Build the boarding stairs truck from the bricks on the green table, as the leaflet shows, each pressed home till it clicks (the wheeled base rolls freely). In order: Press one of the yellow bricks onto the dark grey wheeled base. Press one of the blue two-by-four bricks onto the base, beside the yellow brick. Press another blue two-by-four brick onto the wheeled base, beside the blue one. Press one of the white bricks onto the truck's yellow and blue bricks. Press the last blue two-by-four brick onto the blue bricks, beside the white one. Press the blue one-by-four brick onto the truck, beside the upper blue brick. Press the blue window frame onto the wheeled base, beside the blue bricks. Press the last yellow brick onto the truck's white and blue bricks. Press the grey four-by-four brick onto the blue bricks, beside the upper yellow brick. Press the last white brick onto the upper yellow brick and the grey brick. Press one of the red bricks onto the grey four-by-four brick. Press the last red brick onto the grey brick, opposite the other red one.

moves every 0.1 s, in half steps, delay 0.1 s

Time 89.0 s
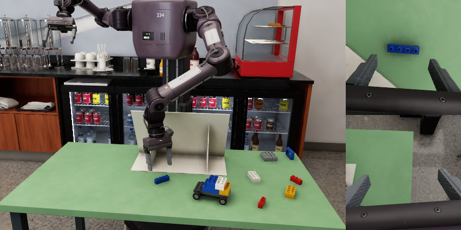C518 R368532613499575434400496498110e399504723 L489651531510598485417500444083e546544545

hold
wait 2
L504512498
L505528497
L505538497
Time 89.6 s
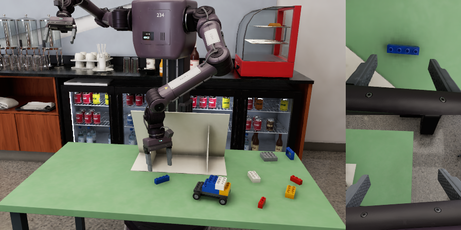C518 R368532613499575434400496497110e399504723 L489653531510598486417500444083e546545546

L505540497
L505536497
L505530497
L504522498
